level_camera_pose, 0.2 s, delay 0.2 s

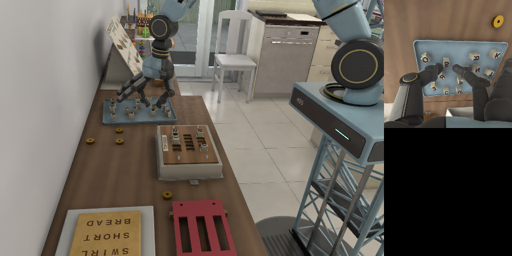R -114 483 1057, -12 99 -3, -97 -12 -21, 21, tips 0 -23 176, 30 125 157, 0 21 178, -30 125 156. Base. Camera 545, 3 48 87, 100 -7 0
R472621514488599497403488479021t500500500i500500500m500500500r500500500 B500500500

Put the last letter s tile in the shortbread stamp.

R472624515488599497403488479021
